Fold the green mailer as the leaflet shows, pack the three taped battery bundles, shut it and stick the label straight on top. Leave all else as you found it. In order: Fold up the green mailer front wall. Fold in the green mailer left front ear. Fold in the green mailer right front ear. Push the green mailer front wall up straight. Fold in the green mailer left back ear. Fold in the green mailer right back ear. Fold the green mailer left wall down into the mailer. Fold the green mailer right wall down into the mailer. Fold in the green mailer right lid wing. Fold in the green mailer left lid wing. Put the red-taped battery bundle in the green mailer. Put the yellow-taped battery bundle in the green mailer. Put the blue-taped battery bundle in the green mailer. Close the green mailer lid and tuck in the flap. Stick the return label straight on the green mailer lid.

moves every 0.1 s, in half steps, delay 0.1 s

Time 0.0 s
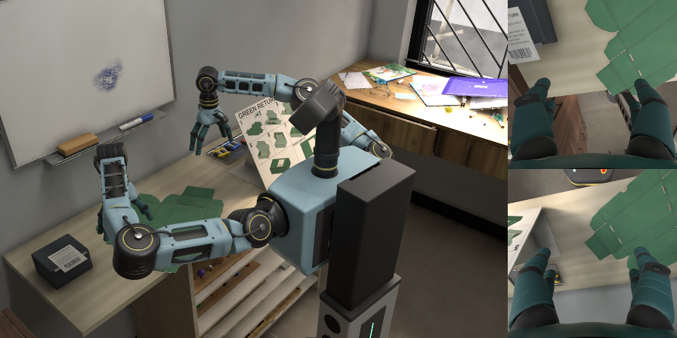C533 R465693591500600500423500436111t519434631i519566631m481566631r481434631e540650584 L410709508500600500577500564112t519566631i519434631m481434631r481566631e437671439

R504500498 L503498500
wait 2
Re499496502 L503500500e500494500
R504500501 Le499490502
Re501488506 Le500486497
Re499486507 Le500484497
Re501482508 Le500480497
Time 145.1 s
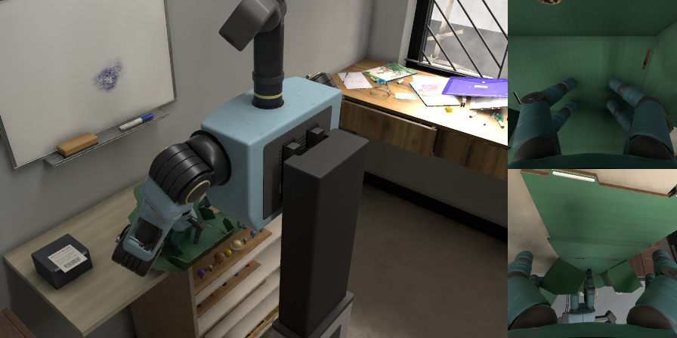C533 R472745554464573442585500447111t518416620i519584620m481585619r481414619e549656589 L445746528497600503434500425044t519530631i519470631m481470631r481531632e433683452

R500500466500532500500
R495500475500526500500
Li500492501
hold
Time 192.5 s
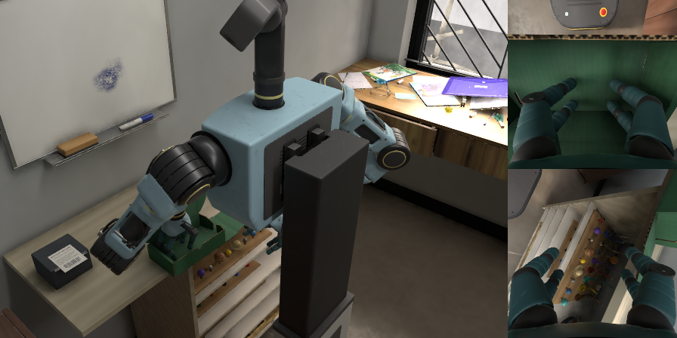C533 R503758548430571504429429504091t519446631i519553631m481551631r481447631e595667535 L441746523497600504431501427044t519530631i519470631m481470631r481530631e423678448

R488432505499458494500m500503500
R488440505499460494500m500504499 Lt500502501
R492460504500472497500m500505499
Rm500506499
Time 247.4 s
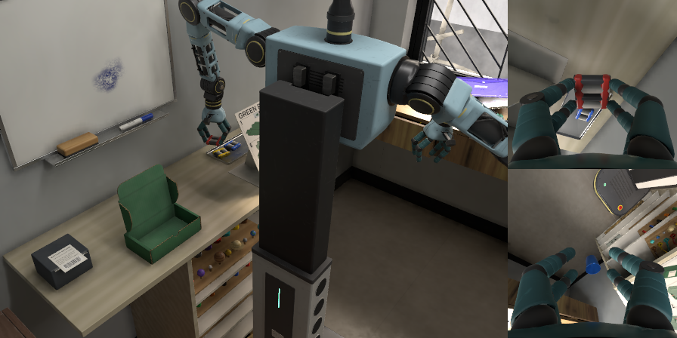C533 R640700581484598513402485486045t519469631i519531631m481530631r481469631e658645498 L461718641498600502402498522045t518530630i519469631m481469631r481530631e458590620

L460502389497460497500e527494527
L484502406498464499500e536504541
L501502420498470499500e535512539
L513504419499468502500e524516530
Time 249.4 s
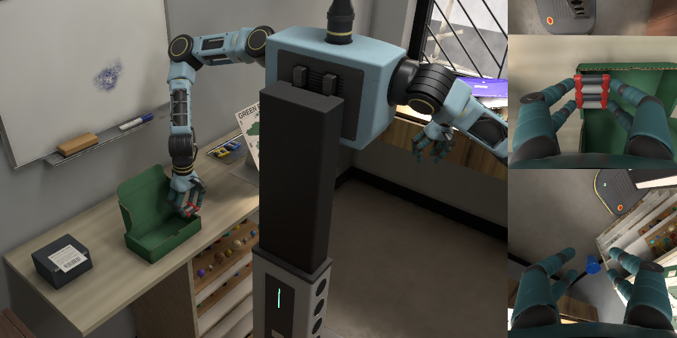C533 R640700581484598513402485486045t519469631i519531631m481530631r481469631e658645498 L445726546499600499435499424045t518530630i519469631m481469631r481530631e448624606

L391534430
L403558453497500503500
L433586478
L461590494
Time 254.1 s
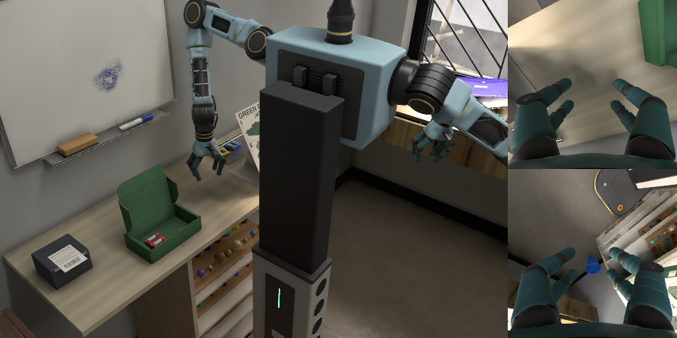C533 R640700581484598513402485486045t519469631i519531631m481530631r481469631e658645498 L459721593499600500410499457057t518537631i519464631m481464631r481537631e461598626

L469490612500548500500
L470490611500550500500
L474490606500548500500
L480490590502544501500e466478456
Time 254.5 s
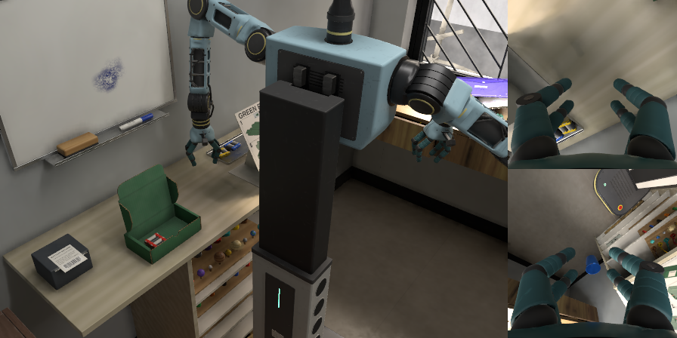C533 R640700581484598513402485486045t519469631i519531631m481530631r481469631e658645498 L455720612500600499401500483057t518537631i519464631m481464631r481537631e464591626

L484490572503538503500e447486435
L492492556502532501500e446498434
L500494552503534500500e457506448
L509494557501540498500e476510472
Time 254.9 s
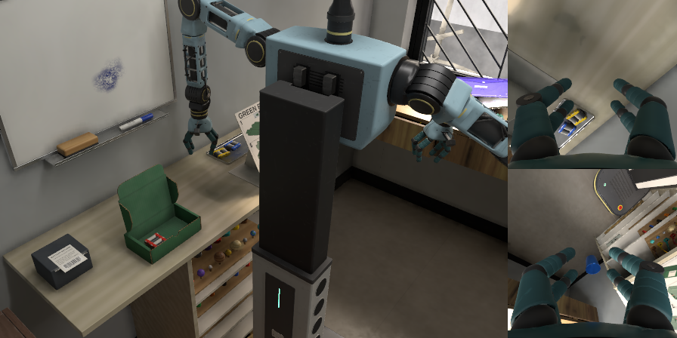C533 R640700581484598513402485486045t519469631i519531631m481530631r481469631e658645498 L452719625499600500400499506057t518537631i519464631m481464631r481537631e457588617

L517492561501544498500e487510487
L520492564500548500500
L522492560500548500500
L522492558500550500500
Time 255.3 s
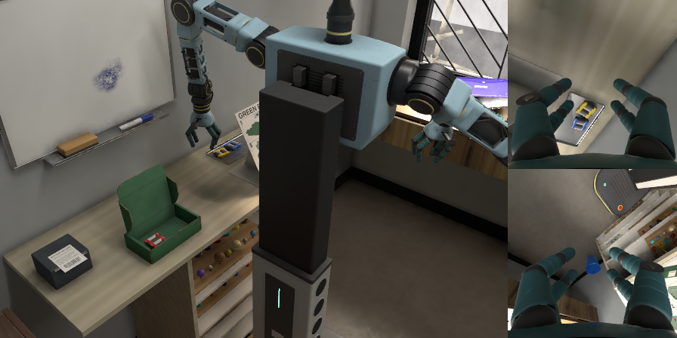C533 R640700581484598513402485486045t519469631i519531631m481530631r481469631e658645498 L454718635500600500405500530057t518537631i519464631m481464631r481537631e453589614

L521492556502548501500
L522492558503548500500
L524494559503548500500
L527500561500550500500
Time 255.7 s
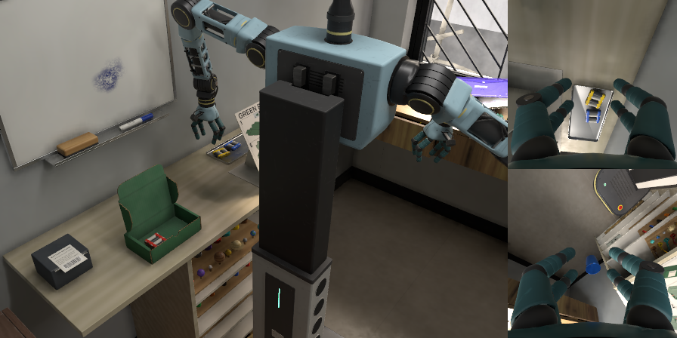C533 R640700581484598513402485486045t519469631i519531631m481530631r481469631e658645498 L457717645500600500416500555057t518537631i519464631m481464631r481537631e453592614

L531518565500548500500
L538540570500544500500
L543568570503532500500
L546592564503520500500
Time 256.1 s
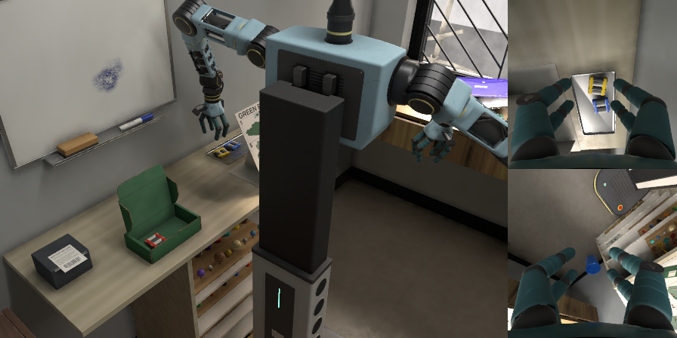C533 R640700581484598513402485486045t519469631i519531631m481530631r481469631e658645498 L462719656500600499435501576057t518537631i519464631m481464631r481537631e453599617

L537586546
L522556524
L509524508
hold
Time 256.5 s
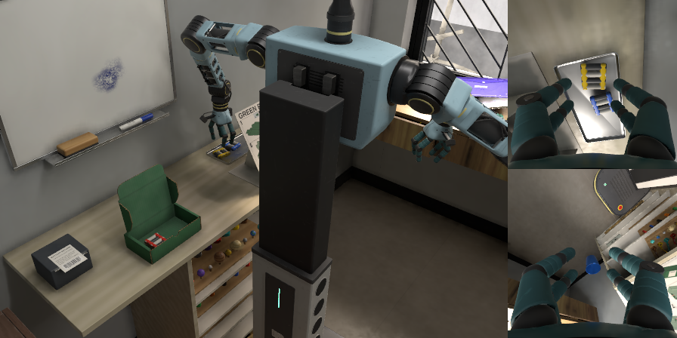C533 R640700581484598513402485486045t519469631i519531631m481530631r481469631e658645498 L469732665501600499442501581057t518537631i519464631m481464631r481537631e457614623

hold
hold
hold
L498502499
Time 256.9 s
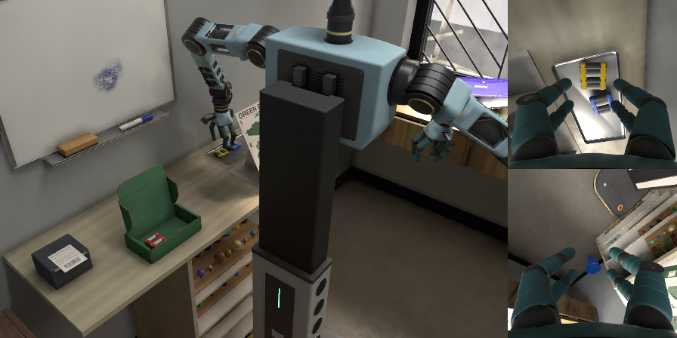C533 R640700581484598513402485486045t519469631i519531631m481530631r481469631e658645498 L469733665500600500442500581057t518537631i519464631m481464631r481537631e458615623

L495518496
L492538491
L492550491
L494552492
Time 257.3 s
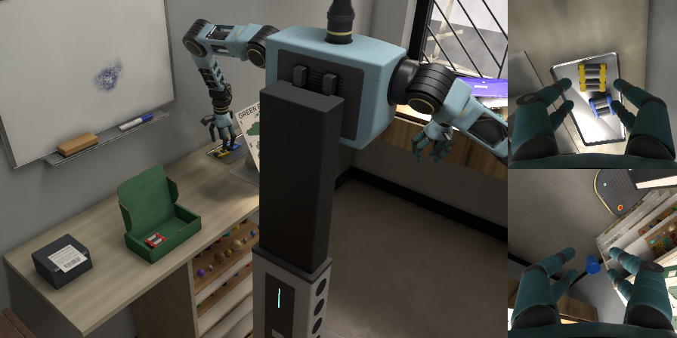C533 R640700581484598513402485486045t519469631i519531631m481530631r481469631e658645498 L468736665500600500442500581057t518537631i519464631m481464631r481537631e458617623

L497546495
L499538494
L501526496
L500512497
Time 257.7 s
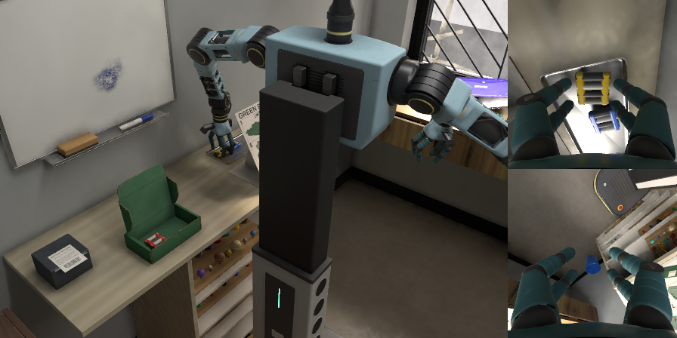C533 R640700581484598513402485486045t519469631i519531631m481530631r481469631e658645498 L468744665500600500441500581057t518537631i519464631m481464631r481537631e461624624

hold
hold
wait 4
L500496497
hold
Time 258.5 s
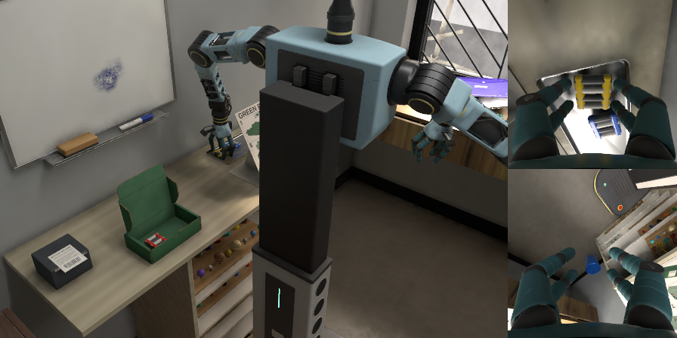C533 R640700581484598513402485486045t519469631i519531631m481530631r481469631e658645498 L467746665500600500441500581057t518537631i519464631m481464631r481537631e461626624

hold
hold
Lt500495500i500505500m500505500r500495500
hold
Lt500495500r500495500
